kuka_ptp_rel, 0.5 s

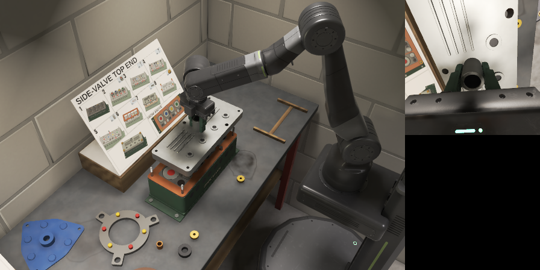R joints -32 33 80 0 67 -51, 527 214 218, 0 -1 -100, -99 12 0, 34. Torso joints 463. Base. Camera -27 996 1149, 39 -58 -71, -82 -57 0

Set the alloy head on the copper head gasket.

PTP_REL {A1 -3.21, A2 2.00, A3 -1.17, A4 0.02, A5 -0.84, A6 3.20}
GRIP(23.4)
